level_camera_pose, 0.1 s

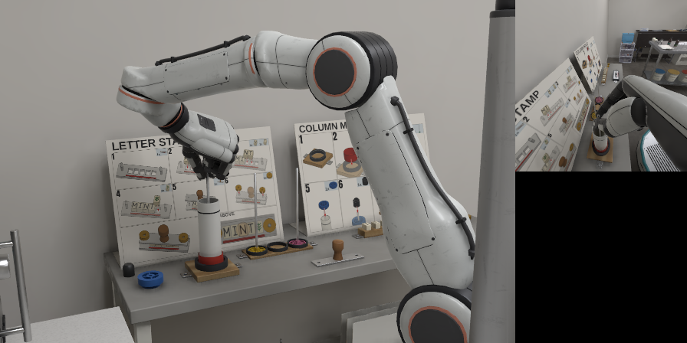R -118 280 1221, -14 82 56, 97 -1 26, 0, tips 21 56 177, 23 78 178, 9 63 91, -15 60 81, -31 59 74. Camera 515, -1 23 97, 100 2 0
R471570555486582556597499526000t500500500i500500500m500500500r500500500l500500500

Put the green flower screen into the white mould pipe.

R471574555486582556597499525000t501507498i501493498l501500500
